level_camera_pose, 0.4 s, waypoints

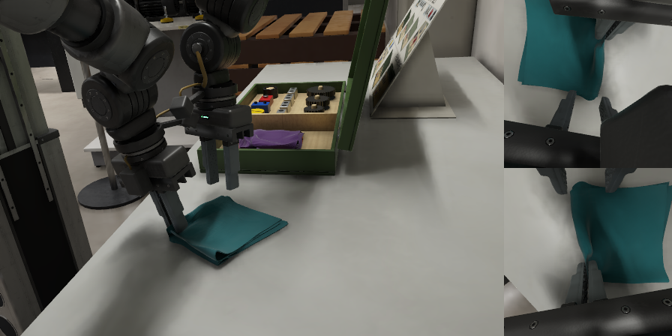R -145 339 572, 19 98 4, 84 -14 -53, 4. L -76 308 647, -3 99 -12, -74 6 67, 36. Base. Camera 356, -4 41 91, 100 9 0
R464585393519598504584486447004 L481577412497599488426506567036 B500500500

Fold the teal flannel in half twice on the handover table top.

R464586393518598504584487447000 L479577413496599487424506565036
